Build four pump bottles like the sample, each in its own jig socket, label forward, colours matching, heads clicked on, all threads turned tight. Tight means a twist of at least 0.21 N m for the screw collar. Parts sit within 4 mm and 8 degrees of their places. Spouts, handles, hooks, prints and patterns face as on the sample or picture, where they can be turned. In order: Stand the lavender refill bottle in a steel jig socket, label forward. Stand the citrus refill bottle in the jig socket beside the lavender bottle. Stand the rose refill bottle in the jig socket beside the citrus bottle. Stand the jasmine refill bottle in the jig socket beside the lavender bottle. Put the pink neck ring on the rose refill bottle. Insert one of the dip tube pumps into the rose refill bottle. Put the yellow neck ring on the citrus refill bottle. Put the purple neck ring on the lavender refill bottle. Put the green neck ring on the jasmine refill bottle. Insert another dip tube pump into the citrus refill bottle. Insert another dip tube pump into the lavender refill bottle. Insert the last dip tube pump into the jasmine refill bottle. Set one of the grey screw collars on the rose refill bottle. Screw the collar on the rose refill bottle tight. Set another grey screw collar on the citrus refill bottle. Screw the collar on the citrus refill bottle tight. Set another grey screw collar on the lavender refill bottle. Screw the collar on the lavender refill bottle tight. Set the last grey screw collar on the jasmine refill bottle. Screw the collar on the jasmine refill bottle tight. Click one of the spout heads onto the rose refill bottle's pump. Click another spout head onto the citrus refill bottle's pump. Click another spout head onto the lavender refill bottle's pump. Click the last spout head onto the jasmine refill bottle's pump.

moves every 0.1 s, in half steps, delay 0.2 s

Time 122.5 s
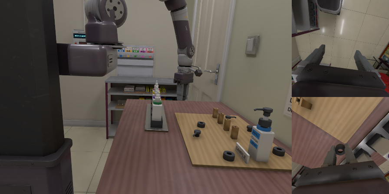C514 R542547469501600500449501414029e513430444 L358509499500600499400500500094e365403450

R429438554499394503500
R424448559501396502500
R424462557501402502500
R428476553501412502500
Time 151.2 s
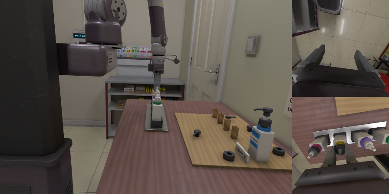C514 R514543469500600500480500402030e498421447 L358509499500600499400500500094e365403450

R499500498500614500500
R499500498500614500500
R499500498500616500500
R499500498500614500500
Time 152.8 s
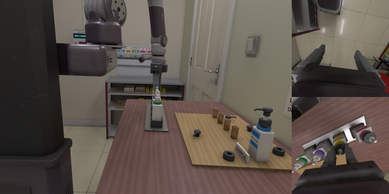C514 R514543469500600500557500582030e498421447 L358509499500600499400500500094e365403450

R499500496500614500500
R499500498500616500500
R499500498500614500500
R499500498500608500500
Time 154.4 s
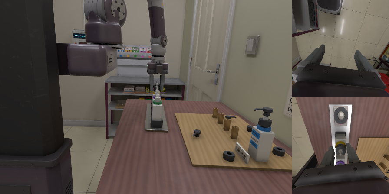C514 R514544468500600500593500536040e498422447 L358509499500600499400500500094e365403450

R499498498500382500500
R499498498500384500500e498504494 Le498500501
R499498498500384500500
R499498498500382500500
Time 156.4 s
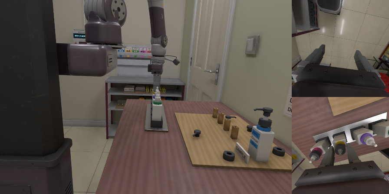C514 R514544469500600499518499402040e498422447 L358509499500600499400500500094e365403450

R499498498500418500500
R499498498500452500460
R499498498500480500500
R499498498500494500500
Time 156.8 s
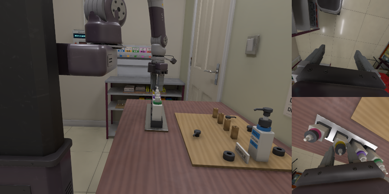C514 R514544469500600500564500423040e498422447 L358509499500600499400500500094e365403450

hold
hold
hold
hold
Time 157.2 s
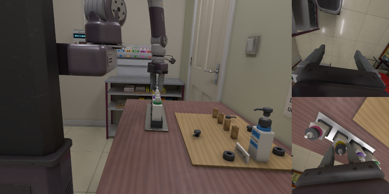C514 R514544469500600499565500424030e498422447 L358509499500600499400500500094e365403450

hold
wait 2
R499498498500548500500
R499498498500598500500
R499498498500616500500
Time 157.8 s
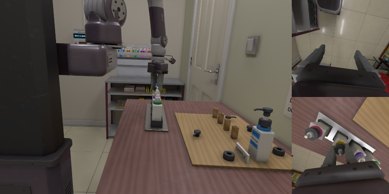C514 R514544469500600500545500411030e498422447 L358509499500600499400500500094e365403450

R499498498500616500500
R499500496500616500500
R499500496500618500500
R499498496500618500500
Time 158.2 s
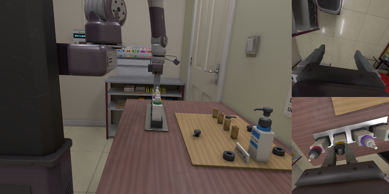C514 R514544469500600500460500408030e499422447 L358509499500600499400500500094e365403450

R499498498498618501500
R499498498498616501500
R499500496498616501500
R499500496500616500500
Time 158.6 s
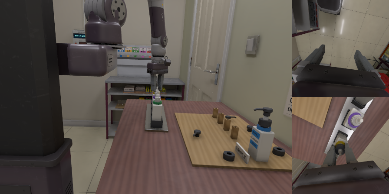C514 R514544469500600500404500472030e499422447 L358509499500600499400500500094e365403450

R499498496500618500500
R499498496500618500500
R497498497499616503500
R497500497501618502500
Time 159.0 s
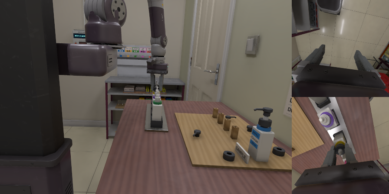C514 R514544469501600500412501547030e499422447 L358509499500600499400500500094e365403450

R499500498500618500500e497504497 Le503500501
R499498498500618500500
R497498499501616502500
R497498499501618502500
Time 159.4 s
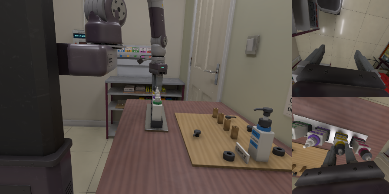C514 R514544469500600499480501598030e498422447 L358509499500600499400500500094e365403450

R499500498500618500500
R499498498500618500500
R497498499502618499500
R497500499502620499500
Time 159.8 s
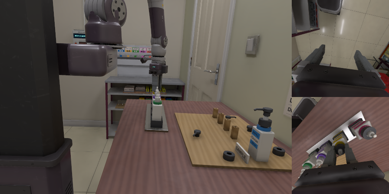C514 R514544469500600499571501570030e498422447 L358509499500600499400500500094e365403450

R499500498500616500500
R499498498500616500500
R499498498500612500500
R499498498500582500500
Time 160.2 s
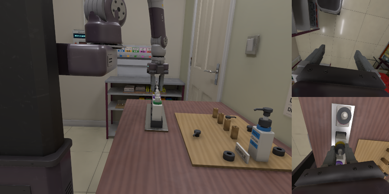C514 R514544469500600499600500491030e498422447 L358509499500600499400500500094e365403450

R499498498500548500510
R499498498502522499500
hold
hold
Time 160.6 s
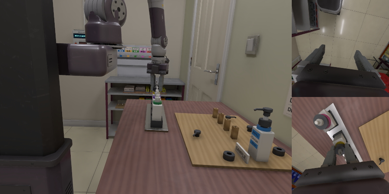C514 R514544469500600500591500459040e499422447 L358509499500600499400500500094e365403450

R499500498500492500500
R499500498500454500500
R499498498500412500500
R499498498500392500500
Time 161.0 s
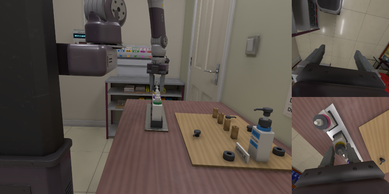C514 R514545469500600500596500472040e499422447 L358509499500600499400500500094e365403450

R499498496500388500500
R499498496500388500500
R499498498500388500500
R499498498500388500500
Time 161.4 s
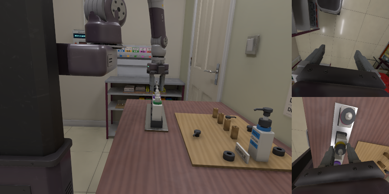C514 R514545468500600500586500552040e499422447 L358509499500600499400500500094e365403450

R499498498500388500500
R499498498500388500500
R499498498500390500500
R499498498500390500500
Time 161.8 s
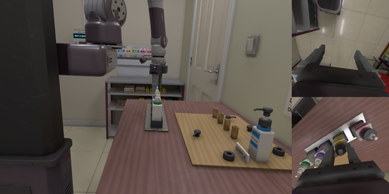C514 R514544469500600500518500598040e499422447 L358509499500600499400500500094e365403450

R499498498500388500500
R499498498500388500500
R499498498500388500500
R499498498500388500500
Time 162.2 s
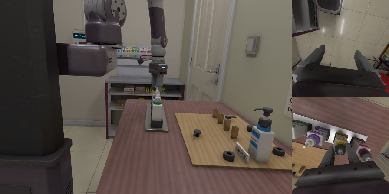C514 R514544469500600500431500573040e499422447 L358509499500600499400500500094e365403450

R499498498500390500500
R499498498500388500500
R499498498500388500500
R499498498500388500500
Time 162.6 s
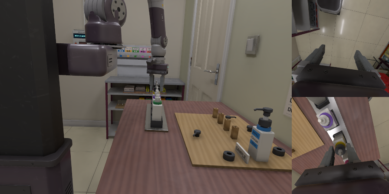C514 R514544469500600500400500498040e499422447 L358509499500600499400500500094e365403450

R499498498500388500500
R499500498500390500500
R499500498500390500500
R499498498500390500500
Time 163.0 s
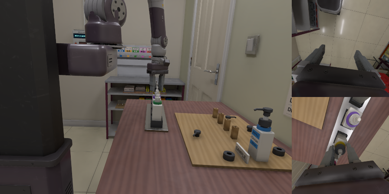C514 R514545469500600499434499425040e499422447 L358509499500600499400500500094e365403450

R499498498500392500500
R499498498502420499500
R499498498502452499460
R499498498500480500500
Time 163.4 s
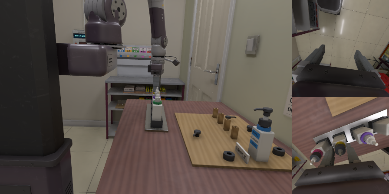C514 R514545469500600500492500400040e499422447 L358509499500600499400500500094e365403450

R499498498
hold
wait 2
R499498498500544500500
R499498498500590500500
